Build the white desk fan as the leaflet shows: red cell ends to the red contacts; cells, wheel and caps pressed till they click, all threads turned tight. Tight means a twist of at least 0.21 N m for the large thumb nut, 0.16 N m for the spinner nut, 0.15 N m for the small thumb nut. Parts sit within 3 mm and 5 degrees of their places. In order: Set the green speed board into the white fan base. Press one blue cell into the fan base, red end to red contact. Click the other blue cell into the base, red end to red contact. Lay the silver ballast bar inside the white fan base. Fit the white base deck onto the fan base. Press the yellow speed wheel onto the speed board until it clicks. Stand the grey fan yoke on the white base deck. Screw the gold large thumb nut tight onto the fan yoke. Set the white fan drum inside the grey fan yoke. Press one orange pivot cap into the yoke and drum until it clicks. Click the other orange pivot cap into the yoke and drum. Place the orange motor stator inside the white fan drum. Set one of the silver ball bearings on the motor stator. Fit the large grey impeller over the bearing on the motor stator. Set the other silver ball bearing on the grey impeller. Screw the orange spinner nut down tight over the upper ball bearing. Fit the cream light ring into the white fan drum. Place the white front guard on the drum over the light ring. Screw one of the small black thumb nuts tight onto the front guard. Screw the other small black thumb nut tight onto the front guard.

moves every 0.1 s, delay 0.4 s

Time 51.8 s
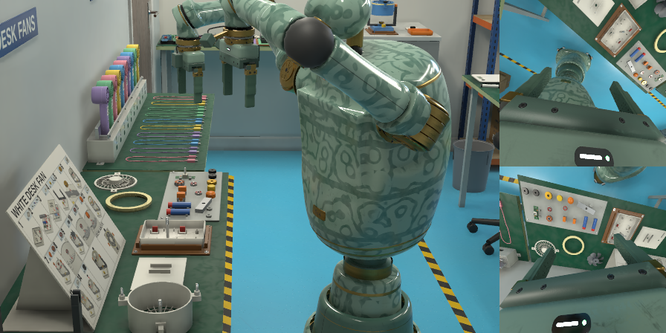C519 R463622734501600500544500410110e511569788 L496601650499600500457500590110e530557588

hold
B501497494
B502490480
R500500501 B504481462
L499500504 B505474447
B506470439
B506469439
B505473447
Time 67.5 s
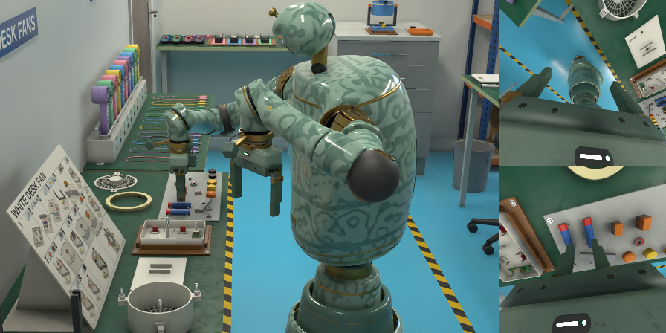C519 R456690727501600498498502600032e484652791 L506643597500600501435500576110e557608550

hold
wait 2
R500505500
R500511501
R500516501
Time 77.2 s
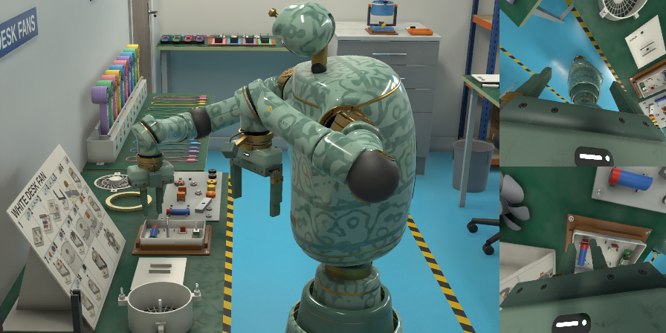C519 R441688690501600498590500545027e465646758 L506643597500600500435500576110e557608550

R506501516500482500500e508508513
R507501516501481500500
R509501515501481500500
R510502515500481500503
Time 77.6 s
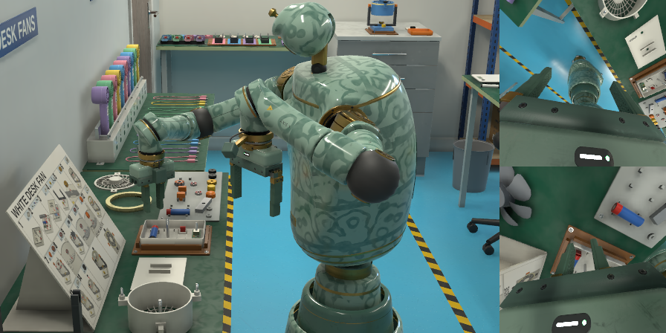C519 R441688698501600498574501567030e467647764 L506643597500600500435500576110e557608550

R512501514500481500500
R513501514500482500500
R514501513500482500500
R515502513500481500500
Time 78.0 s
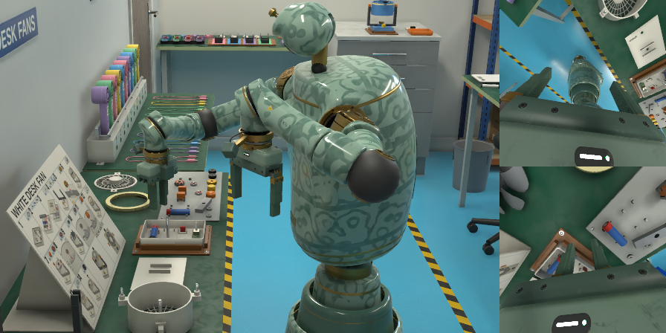C519 R444689705501600498553501585030e470650770 L506643597500600501435500576110e557608550

R514501513500481500500
R514501513501482500500e510506512
R512501511501486500500
R508501508500490500500
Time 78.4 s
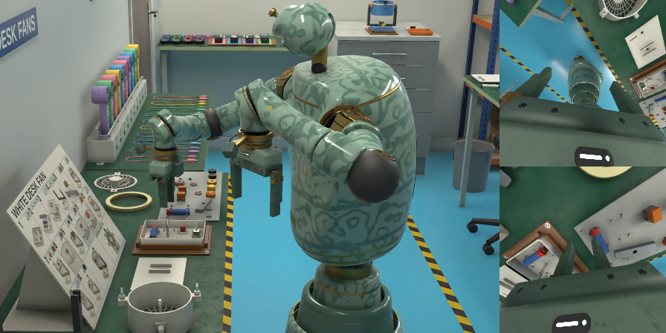C519 R449690711501600498528502596033e474652777 L506643597500600501435500576110e557608550

hold
R502500501500498499500
R501499500
hold
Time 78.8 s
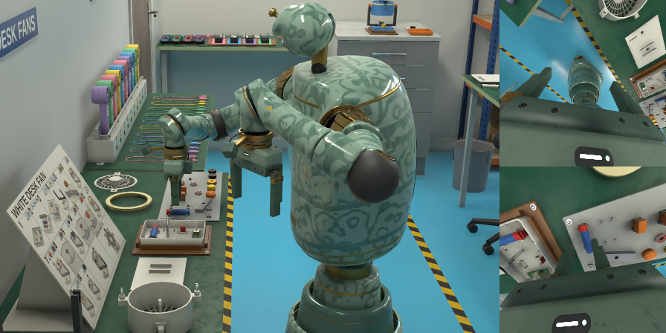C519 R455690716500600499503501600033e478654782 L506643597500600500435500576110e557608550

hold
hold
hold
R499505501500501501500
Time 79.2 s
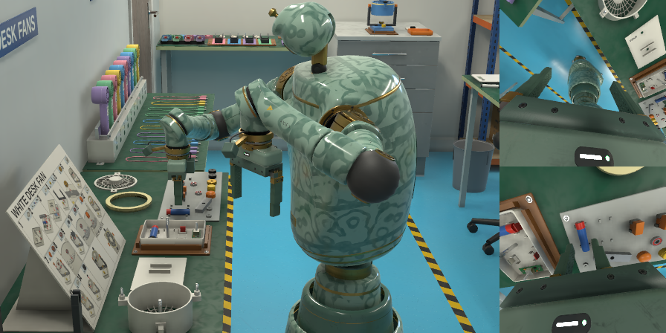C519 R456690717501600498497502600033e479654783 L506643597500600500435500576110e557608550

R498511501501501501500
R499516501
R500517500
R500515500
R500512500
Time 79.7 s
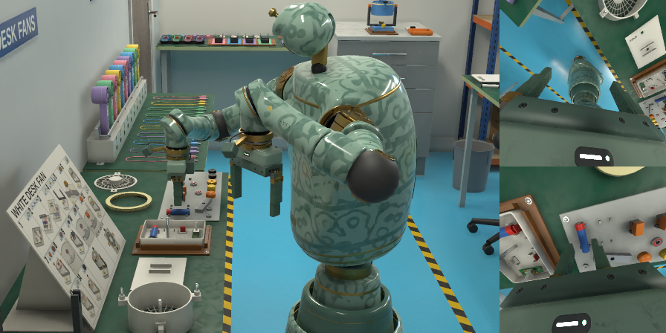C519 R455692717501600499498501600033e479655783 L506643597500600500435500576110e557608550

R501507500
hold
hold
R500499501500500500467
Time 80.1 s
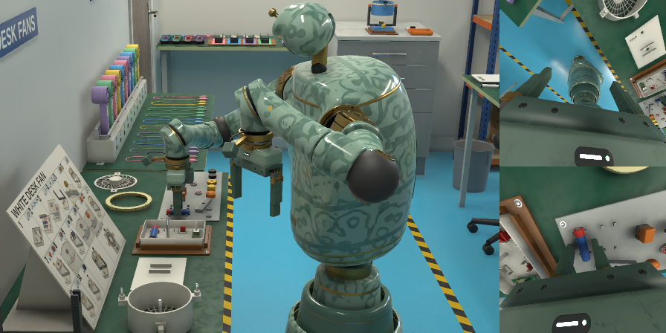C519 R455698717501600499498501600033e482659782 L506643597500600500435500576110e557608550

hold
hold
hold
hold
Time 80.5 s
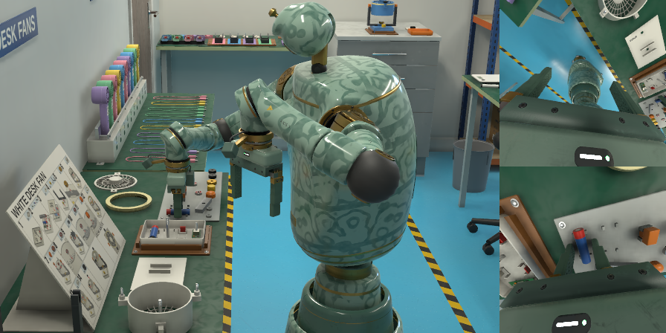C519 R455700717500600499498501600033e483660782 L506643597500600500435500576110e557608550

hold
R500495500
R500488500
R501478498500503500500
R501472494500506500500
R502477490500511500500e486484494
R503488486500516500500
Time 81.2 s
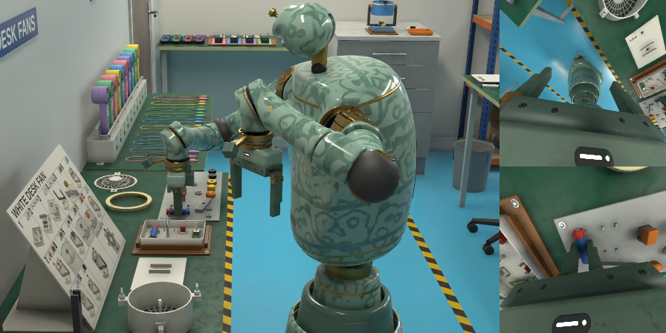C519 R455699717501600499498501600017e483660782 L506643597500600500435500576110e557608550

R503495484499518500500
R502497484499518500500
R503498484500518500500
R503498484500518500500
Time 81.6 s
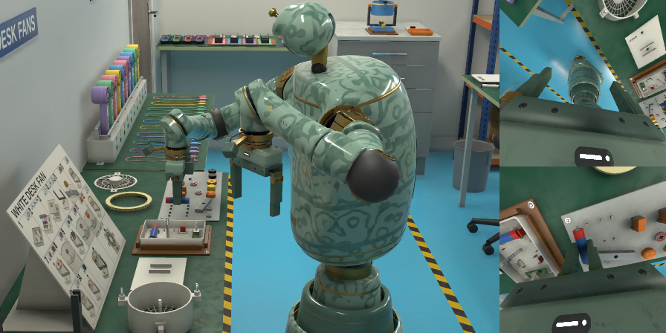C519 R455690715500600500507500600017e477653781 L506643597500600500435500576110e557608550

R503499484500519500500
R503498485499519500500
R503498485499518500500
R503498484500518500500e493498486
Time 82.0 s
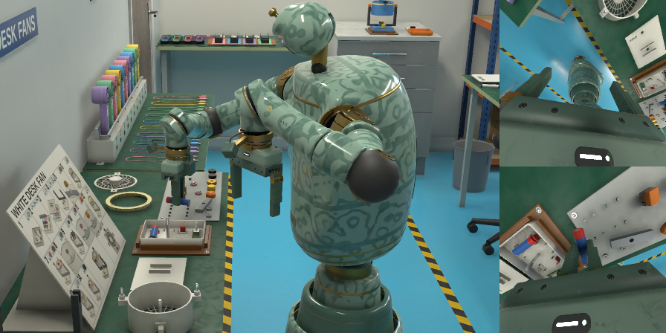C519 R456688708500600499533501594017e473650776 L506643597500600500435500576110e557608550

R502498484500518500500
R503499484500518500500
R503498484500518500500
R503498485500518500500
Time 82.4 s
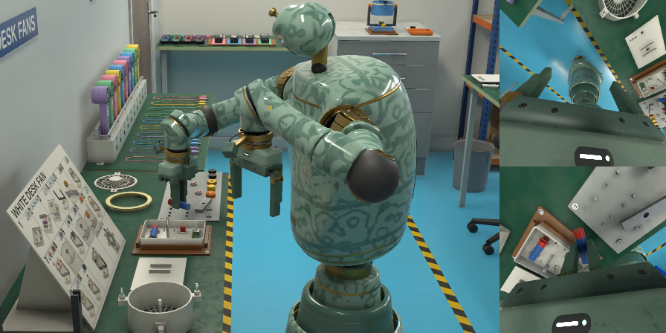C519 R458688702501600499558501582017e470648772 L506643597500600500435500576110e557608550

R503498485499518500500
R503499485499518500500
R503498484500518500500
R503498484500519500500e496496485
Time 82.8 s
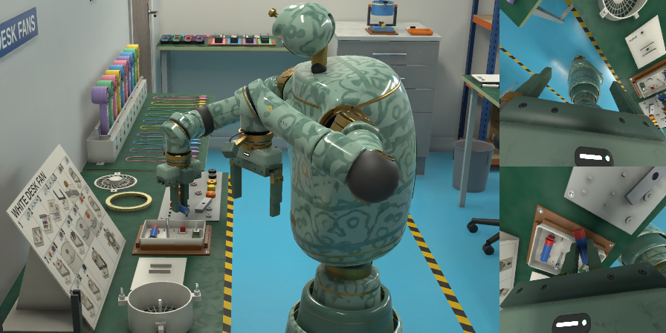C519 R459688695501600499577500564017e467646765 L506643597500600500435500576110e557608550

R503498484499518500500e497498486
R503499485499518500500e497497486
R503502485500518500500
R503505486500517500500
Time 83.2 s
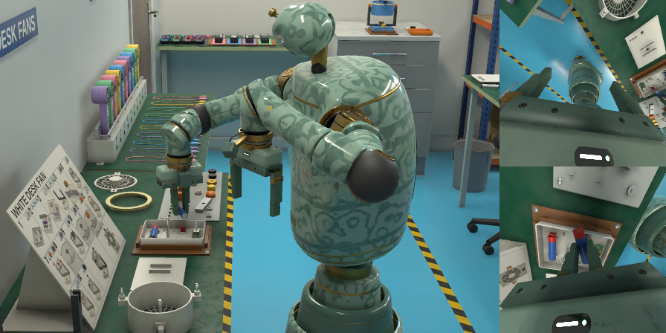C519 R460687689501600499590500544017e464643760 L506643597500600500435500576110e557608550

R502510490500512500500
R501512495500507500500
R501508498
hold
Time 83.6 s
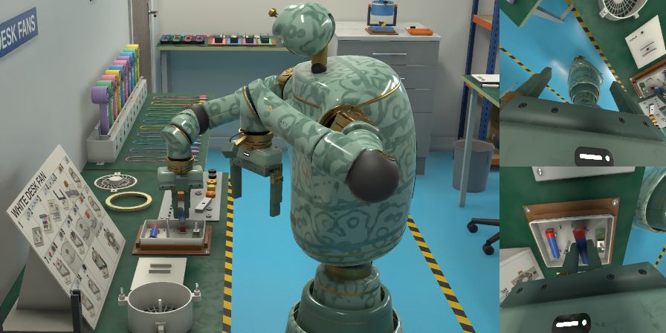C519 R461687681501600499599499515017e463642754 L506643597500600500435500576110e557608550

R501500500
hold
hold
hold
